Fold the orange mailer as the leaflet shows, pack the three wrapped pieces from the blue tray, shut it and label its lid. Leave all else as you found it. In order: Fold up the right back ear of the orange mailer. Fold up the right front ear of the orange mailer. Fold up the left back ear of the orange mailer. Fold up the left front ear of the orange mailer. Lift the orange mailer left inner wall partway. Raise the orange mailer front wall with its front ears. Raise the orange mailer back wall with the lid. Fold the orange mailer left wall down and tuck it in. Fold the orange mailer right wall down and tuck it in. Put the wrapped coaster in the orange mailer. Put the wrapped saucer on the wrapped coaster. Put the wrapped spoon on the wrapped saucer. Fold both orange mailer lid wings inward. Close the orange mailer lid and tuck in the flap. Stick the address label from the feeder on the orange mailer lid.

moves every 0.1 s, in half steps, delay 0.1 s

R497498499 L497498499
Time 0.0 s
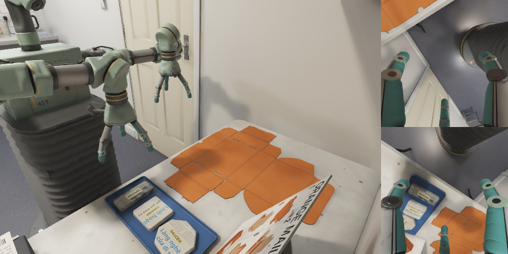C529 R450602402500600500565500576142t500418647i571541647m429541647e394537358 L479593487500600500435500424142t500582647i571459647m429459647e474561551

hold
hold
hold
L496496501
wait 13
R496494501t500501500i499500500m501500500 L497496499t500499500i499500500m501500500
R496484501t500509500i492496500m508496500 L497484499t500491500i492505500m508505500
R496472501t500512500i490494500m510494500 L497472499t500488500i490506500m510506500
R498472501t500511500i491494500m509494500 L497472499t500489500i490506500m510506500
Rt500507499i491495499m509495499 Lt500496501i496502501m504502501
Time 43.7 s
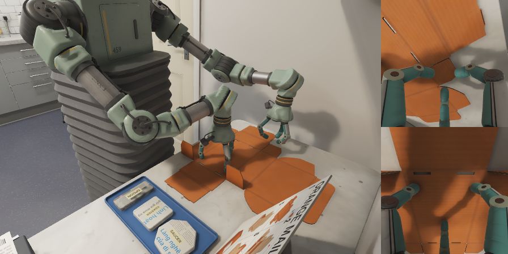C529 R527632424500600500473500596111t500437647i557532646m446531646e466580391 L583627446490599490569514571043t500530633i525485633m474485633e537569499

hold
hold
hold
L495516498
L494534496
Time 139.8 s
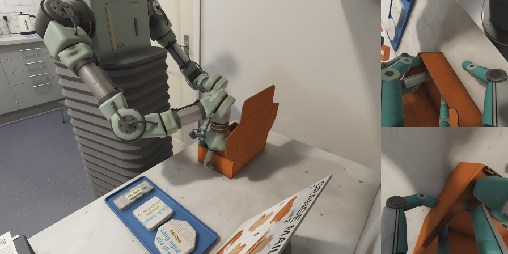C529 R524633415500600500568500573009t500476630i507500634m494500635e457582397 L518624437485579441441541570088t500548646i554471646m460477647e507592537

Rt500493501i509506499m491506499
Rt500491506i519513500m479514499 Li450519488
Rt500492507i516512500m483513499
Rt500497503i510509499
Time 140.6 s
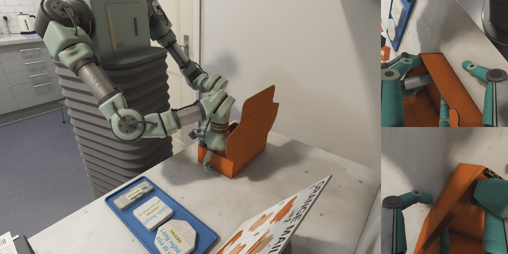C529 R524633415500600500568500573045t500467634i526514632m474515633e457582397 L517624436485579441441541570087t500548646i553470646m460477647e507592537

R499476496t500502499
R499450492
R499422487
R495410481e513464461
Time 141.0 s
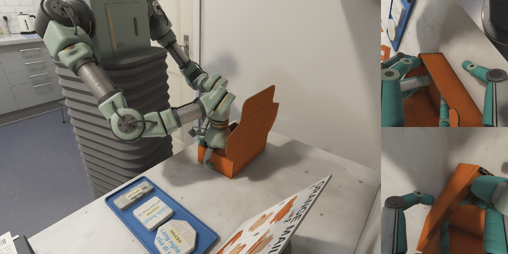C529 R524629414500600500568500573043t500470633i526515632m474515633e457581395 L517624436485579441441541570087t500548646i552470646m460477647e507592537

R490416474e507464457
R485444473 Li450519488
R487476477
R488506485
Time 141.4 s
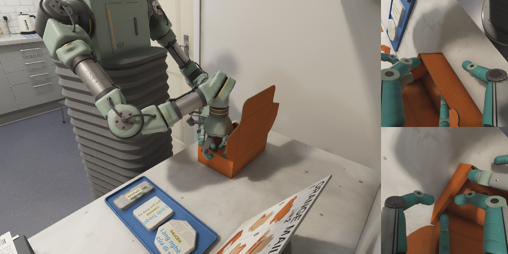C529 R522617410500600500568500573043t500470632i526515632m474515633e459576389 L517624436485579441441541570087t500548646i552470646m460477647e507592537

R495522491
R497530497
R499532498
R497534499m500501501 L511530511517496494500
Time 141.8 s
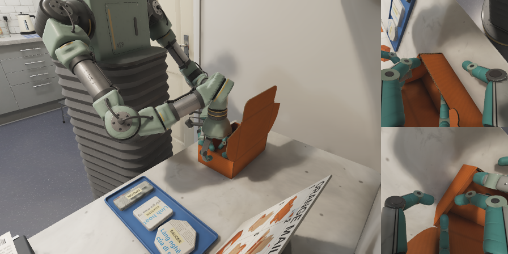C529 R522618409501600500568499573043t500470632i526514631m475514631e457576388 L517624437485579441441541570087t500548646i552469646m460477647e507592537

R497534497i500501503
Ri499502504m500502503
Ri499503505m500503504 Li452521489
Ri499503506m500504505
Ri499504507m499504506
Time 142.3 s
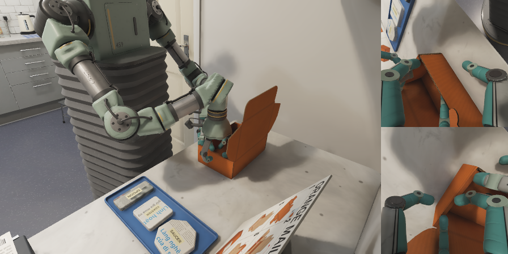C529 R522619409502600500568498574043t500470632i526513629m474513629e457577389 L517624437485580441441541570087t500548646i551468646m460477647e507592537

Li453522489
Ri499505508m499505507
Li453523489
Ri499506508m499506507
Ri499506508
Ri499507508m498507507 L510526505i454523489
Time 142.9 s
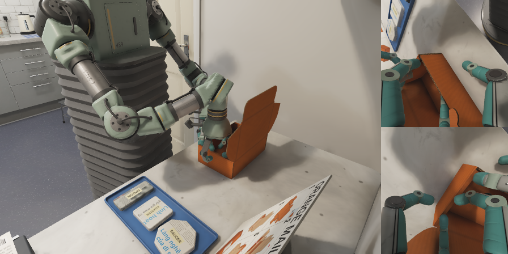C529 R522618409502600501568498573042t500470632i526513631m475513631e457577389 L517624437486580441441541570087t500548646i551468646m460477647e507592537

L504514499i454524489
L497500493
Ri500508507m498508506 L493490488
L494482490i460522488
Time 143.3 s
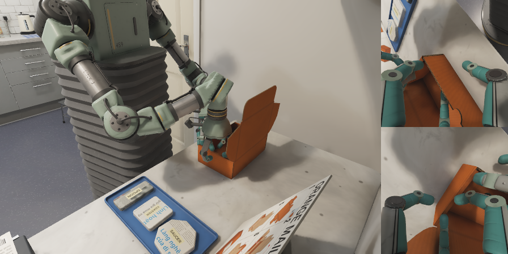C529 R522618409502600501568498573042t500470632i526514632m475513632e457577389 L516622436486580442441540570080t500548646i541472646m460477647e507591535

Ri499508507m497508506 L491462487i487509495
Ri499509508m496509507 L493458492i505503502
Ri498509508m495509507 L493468498i514499505
Ri498510508m495510507 Li518496506
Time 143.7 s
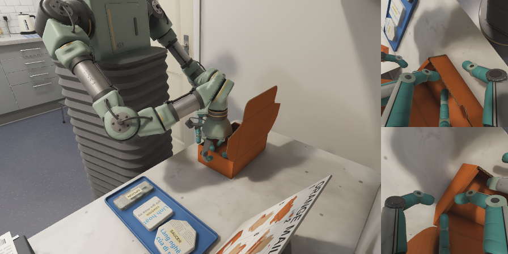C529 R522618409502600501568498574042t500470632i528513632m476513632e457577388 L515619435488583446441538572059t500548646i514488640m460477647e510590532

Rm494510507 Li521491505
Ri498510508 Li518491504
Ri497511508m493510507 Li512493502
Rm493511507 Li506496501
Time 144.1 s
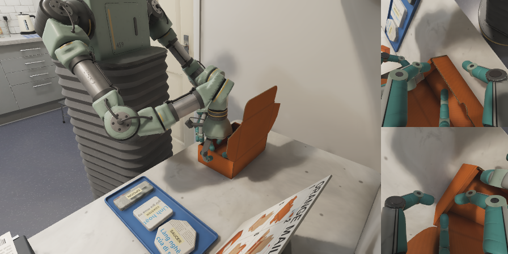C529 R522618409502600501568498574043t500470632i527514632m476514632e457577388 L515618435488584447441538572075t500548646i537479646m460477647e511589532

Li503498500
Ri497512507m493511506 L503500497
Rm492511506 L505502496
L507502495
hold
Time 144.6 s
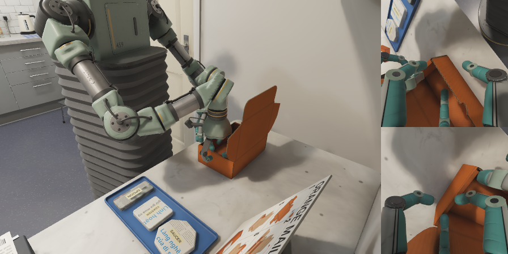C529 R522618409502600501568498574043t500470632i526514632m475514632e457577388 L515618435488584447441537572078t500548646i541476647m460477647e511589532

Ri498512508m492511507
hold
hold
R497520499m491511507 L515486522e507494519
R497504499 L531468546e520482540
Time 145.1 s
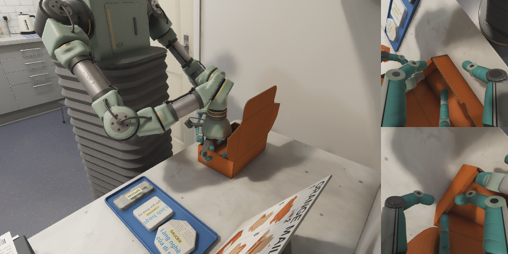C529 R522618409502600501568498574043t500470632i526515632m475515632e457577388 L515618434488584447441538572078t500548646i541476647m460477647e511589531

R498486501 L550440569502502499500
R498468505 L562420572506506498500
R492442514i503505503m495505503e522446462 L569422557513520491500
R490414519i504501500m499502500e531424452 L571442535524536484500
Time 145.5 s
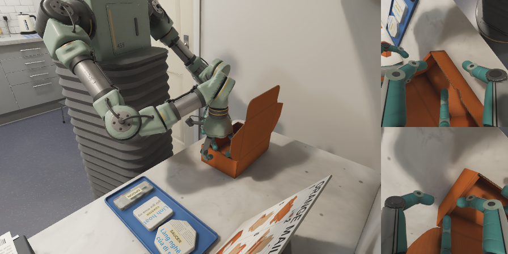C529 R522616409500600501568499573051t500470632i521524638m469524638e458575387 L522611442488584447442537572078t500548646i541476647m460477647e516584538

R491406521i501494495m505492495e534412448 L572464513534550478500
R491420516i501491494m506490494e530418456 L573480500537554475500
R494446511i501491495m505491495 L573488493539556474500
Rt500499501m503496498 L572490492539556474500
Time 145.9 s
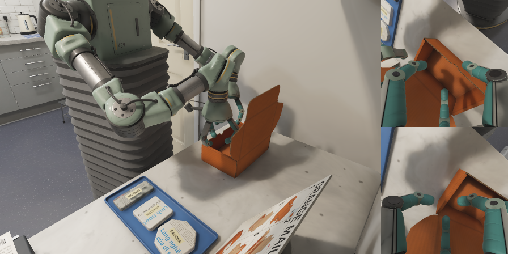C529 R521604412500600499568500573048t500470632i524520635m471519635e462563379 L533605446487592463462530588078t500548646i541476647m460477647e529571534

L572490492541556473500
L569490490539556474500
Rt500501499 L562492493536550476500
Rt500501499 L550494496529542480500
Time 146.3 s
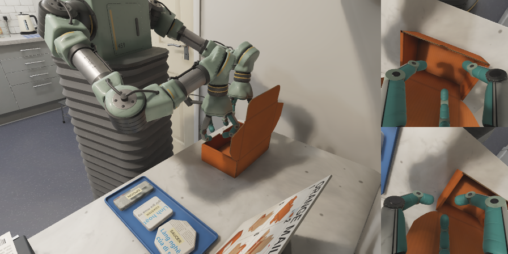C529 R521601412500600500568500573044t500469633i525515632m474515632e463559377 L545604446492599486494514599078t500548646i541476647m460477647e535561521

L531496497518528486500
L516496498
L506496500505506496500
Le496504489
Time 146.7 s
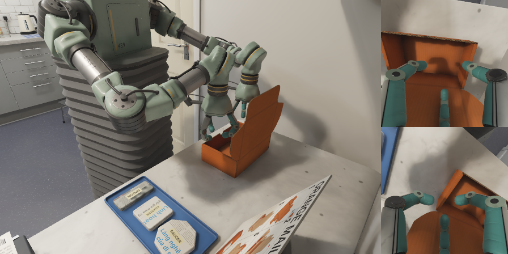C529 R521601412500600500568500573043t500470632i525515632m474515632e463559377 L551604445499600499513501599078t500548646i541476647m460477647e537556514

hold
hold
hold
hold
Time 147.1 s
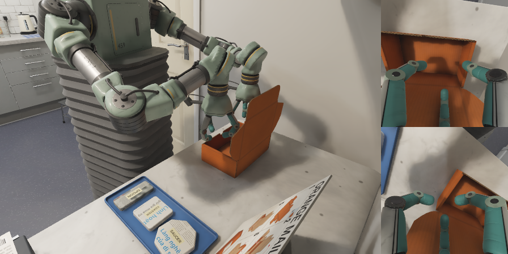C529 R521601412500600500568500573043t500470632i525515632m474515632e463559377 L552603445500600500514500599078t500548646i541476647m460477647e537556513

hold
hold
L494498502
R496496501 L493496503
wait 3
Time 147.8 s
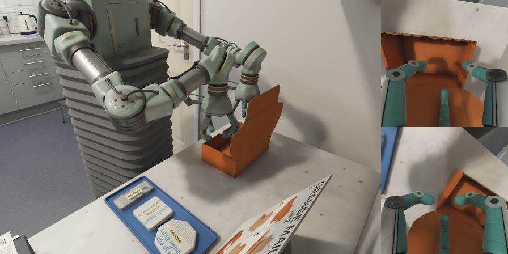C529 R521601412500600500568500573043t500470632i525515632m474515632e463559377 L551603445500600500514500599078t500548646i541476647m460477647e537556513

R492498497500498500500 L500494504498502501500t500499500i499500500m501500500
R471502479500492500500 L511478517494516500500t500495499i496503498m504502497
R443506458500484500500 L526458535488534502500
R411512431500476500500 L543432556482556503500t500495497i496503497m506503494
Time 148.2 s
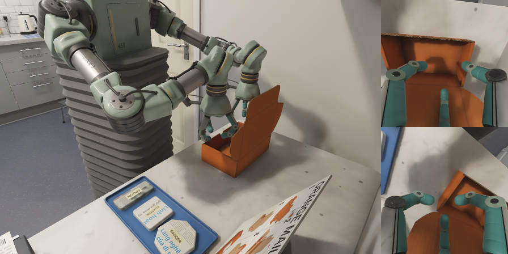C529 R519601411500600500567500575043t500470632i525515632m474515632e462559376 L552602446500600499517501599073t500545646i539478646m462478645e537556514

R389516412500470500500e383528431 L555414571478572504500t500497499i498501500m502501500
R378518395500466500500e364530432 L563404581474580504500t500489497i486508496m513508497
R378518384500464500500e357530440 L570402580474584504500t500498497i497501496m501501498e513472561
R385518375500464500500e356524449 L579406566472586504500t500494498i491505497m509505496e513468529
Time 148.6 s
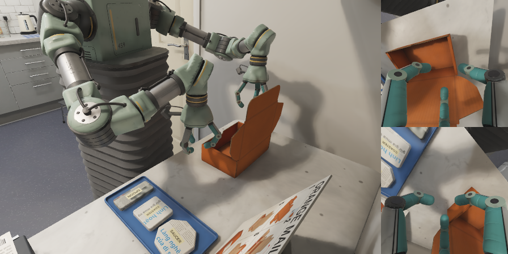C529 R503603398500600500554500584043t500470632i525515632m474515632e447562366 L561590456495599488551513585054t500536643i530483643m471483642e540553525

R392518370500464500500e359518458 L590414545474586504500t500484493i481511491m519511489e515462490
R406516378500468500500e374512469 L594430511475578503500t500502498i504498499m495497500e516454447
R416512389498472501500e391508480 L594448483477568502500t500508500e517442412
R426510402498474501500e410506488 L588464462482558503500e512430386
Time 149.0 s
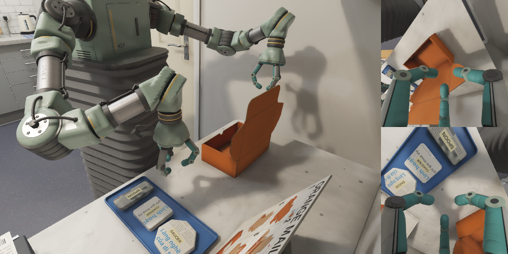C529 R487606379501600501538499592043t500470632i525515632m474515632e424565358 L574577462485596478581525554041t500531639i523487638m477486638e542547528

R435508414498478501500e424504493 L580474456485548501500m494497501
R444508427498480501500e438504496 L564480460489538500500
R462504451 L540488472493526498500
hold
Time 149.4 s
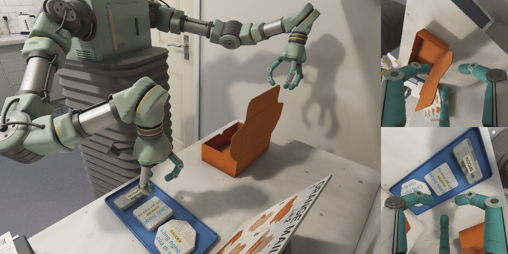C529 R477608365500600500527500596043t500470632i525515632m474515632e410566357 L587573455477594475591530529060t500538641i533481640m467481640e543536511

R490498491
L499496503499502498500
hold
hold
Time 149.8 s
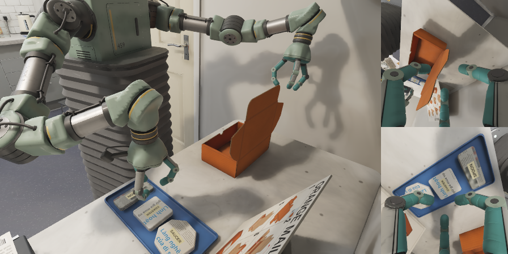C529 R476608363500600500525500597043t500470632i525515632m474515632e407566356 L589573454477594475592530525060t500539641i533481640m467481640e543531505

hold
Rt500495505i505503505m496502505
Rt500481513i518510513m483510513
Rt500466515i534519515m467519515
Rt500457508i538522508m462522508
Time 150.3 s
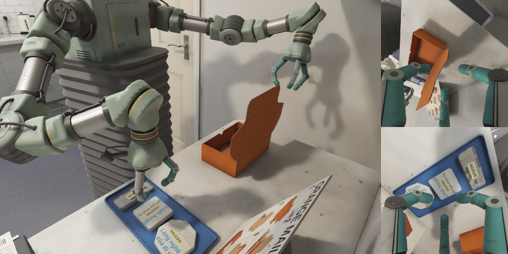C529 R476609363500600500525500597057t500463639i532519639m468518639e407566356 L589573454477594475592529525060t500539641i533481640m467481640e543531504

Rt500468501i528516501m472516501
Rt500482498
hold
hold
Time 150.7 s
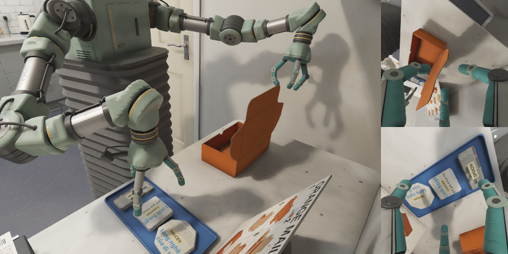C529 R476608363500600500525500597142t500420647i570541647m430541647e407566356 L589573454477594475592529525060t500539641i533481640m467481640e543531504

hold
Lt500505503i505497503m496497503
Lt500518507i516491507m484491507
Lt500530508i524486508m472483508
Lt500535503i530482504m472484504
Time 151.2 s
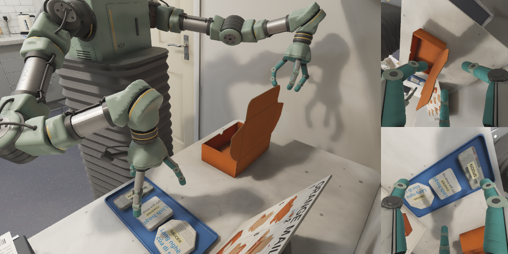C529 R476608363500600500525500597142t500418647i571541647m429541647e407566356 L589573454477594475592529525085t500551646i543475645m457475646e543531504

Li523486500m478487499
Lt500512498
hold
Lt500502499
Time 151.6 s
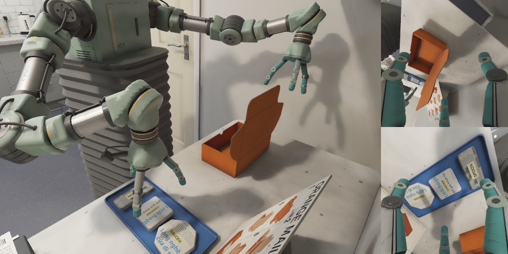C529 R476608363500600500525500597142t500418647i571541647m429541647e407566356 L589573454477594475592529525142t500581647i570459647m430460647e543531504

R499500503t500504500i497498500m503498500 Lt500496500i497502500m503502500
R498520501t500512500i489494500m510494500 Lt500487500i490506500m510506500
R497546499t500512500m510494500 Lm510506500
R497570499t500510499i491495499m509495499 Lt500491499i492505499m509505499
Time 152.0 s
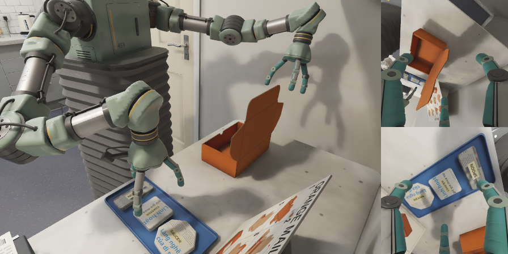C529 R476610363500600500525500597132t500426647i564537647m436537647e407566357 L589573454477594475592529525130t500573648i564463648m437463647e543531504

R497582499t500506499i492496499m508496499e497568553 Lt500495499i492505499m509505499
R496584500t500505500i496498500m503498500 Lt500495500i491505500m510506500
R496580500t500502501i496498501m503498501 Lt500495500i490506500m511506500
R496568500t500512502i478487500m522487500 Lt500493500i490506500m511507500
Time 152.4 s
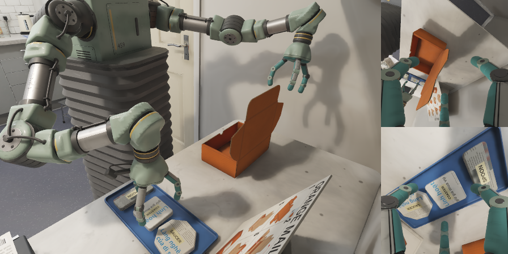C529 R475622362500600500525500597114t500435647i556533647m444533647e406575363 L589573454477594475592529525108t500564647i553469647m448470646e543531504

R498554501t500501500i499499500m502499500 Lt500492500i490506500m511506500
R498536501t500506500i494496500m507496500 Lt500492500i490506500m511506500
Rt500496499i511506499m489506499 Lt500492500i490506500m510506500
R498508501500500500500m491504499 Lt500492500i490506500m510506500
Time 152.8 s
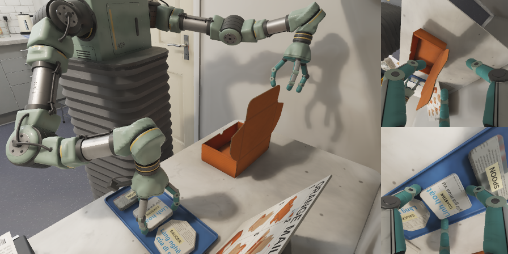C529 R475631362500600500525500597097t500441647i548527647m452528647e405581368 L589573454477594475592529525082t500555647i541476647m462478646e543531504

Ri506504499 Lt500492500i489506500m510506500
Ri503502500m497502500 Lt500489500i489506500m510506500
Lt500488500i490506500m504503500
Rm501499500 Lt500488500i495503500m504503500
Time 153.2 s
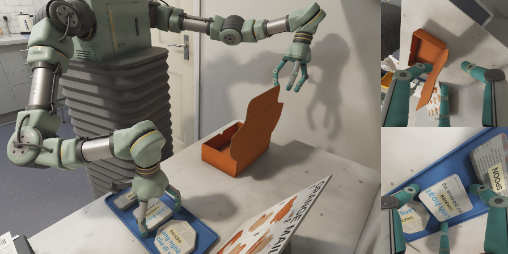C529 R475631362500600500525500597111t500437647i555532647m444532647e405581369 L589573454477594475592529525055t500543647i529483647m473484647e543531504

Lt500487500i496502500m503502500
Rm501499500 L493498505t500496499i494503498m506503499
L492498507t500498500i498501500m501500500
Lt500493498i493504497m507504497
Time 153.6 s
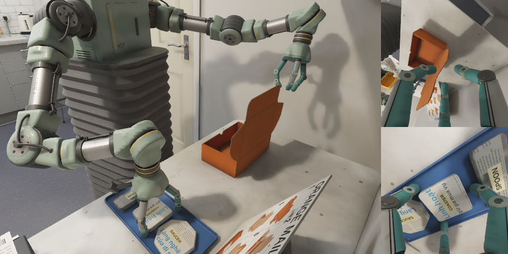C529 R475631362500600500525500597110t500437647i555532647m445531647e405581369 L589573454477594475592529525039t500531646i522487646m477487646e543531504

Lt500479492i479513488m522512488
L493496505t500497500i502499501m498499501
hold
R498498501
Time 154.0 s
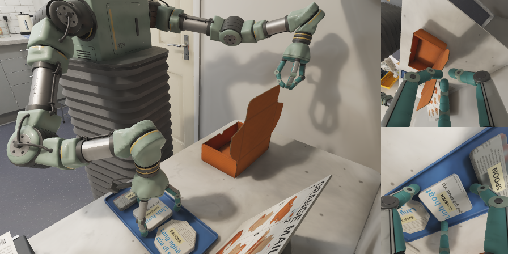C529 R475631362500600500525500597110t500437647i555532647m445531647e405581369 L589573454477594475592529525020t500521644i514492643m486492643e543532505

hold
Rt500506500i495497500m506497500
Rt500511500i490494500m510494500
Rt500510500i490494500m510494500
